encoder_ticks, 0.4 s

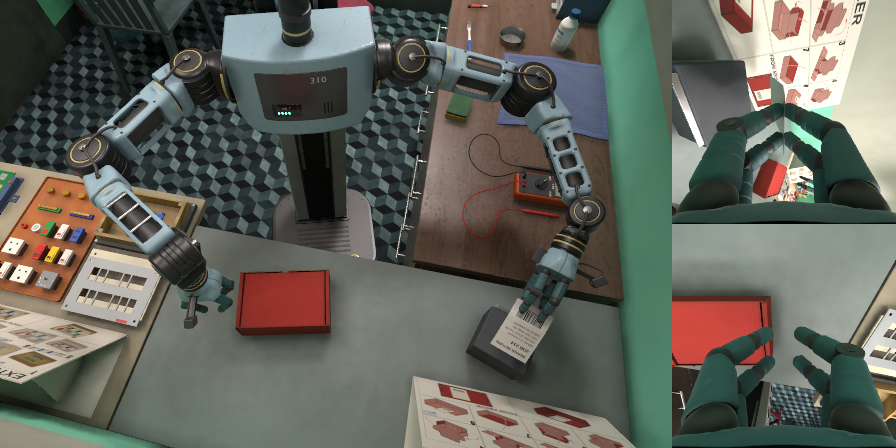R joints 84 47 -81 91 -94 95 -44, 518 -225 964, 0 0 -100, -4 -100 0, 21, tips 19 -18 131, 19 18 131, -19 18 131, -19 -18 131. L joints 52 79 -61 75 -29 41 -78, 601 436 992, 74 -54 -41, 33 -24 91, 0, tips 18 5 131, 19 -6 130, -19 -6 130, -19 5 131. Torso joints 689. Base. Camera 823 47 1834, -48 1 -88, 7 100 -3
3005,2579,1131,3089,976,3130,1553,21,19,-18,131,19,18,131,-19,18,131,-19,-18,131,2635,2942,1356,2902,1713,2520,1160,0,18,5,131,19,-6,130,-19,-6,130,-19,5,131,689,0,0,2048

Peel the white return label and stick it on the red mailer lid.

3006,2581,1131,3090,976,3131,1553,21,19,-19,131,19,19,131,-19,19,131,-19,-19,131,2434,2986,1520,3067,1737,2370,1165,0,18,-5,126,19,7,123,-19,7,123,-19,-10,123,688,0,0,2048
